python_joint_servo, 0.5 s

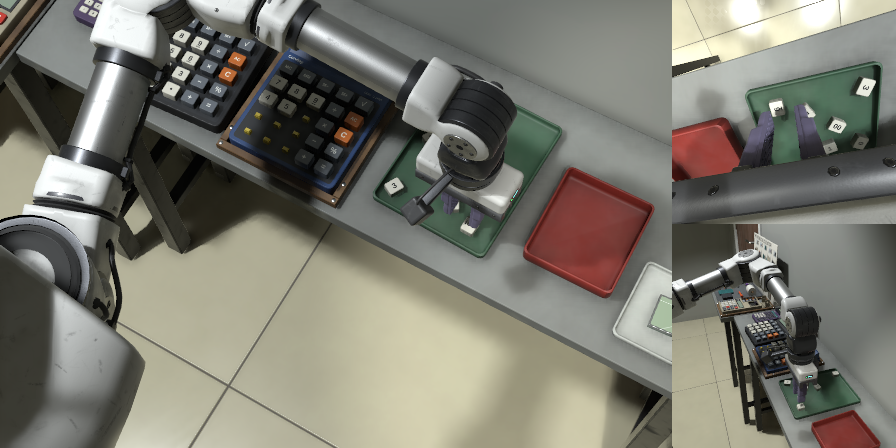R joints -25 104 93 111 78 83 -88, 639 -235 52, -1 1 -100, -6 100 1, 24. Torso joints 553. Camera 162 -487 1278, 28 28 -92, 59 -81 -6
arm.servo_j([-0.436, 1.807, 1.624, 1.931, 1.358, 1.447, -1.530])
arm.gripper.move(0.024)
torso.move(0.553)

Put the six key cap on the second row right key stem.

arm.servo_j([-0.409, 1.787, 1.654, 1.921, 1.387, 1.422, -1.545])
